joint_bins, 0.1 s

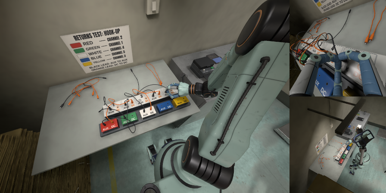R joints 44 27 133 81 69 -11, 369 -75 962, 57 68 -46, 6 -60 -80, 0, tips 0 -1 132, 11 4 133, -7 5 132. Torso joints 268. Base. Camera 38 189 1503, 51 -17 -85, -31 -95 0

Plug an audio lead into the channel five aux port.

128 128 128 128 128 128 40 128 128 128 128 128 128 128 128 128 128 128 128 128
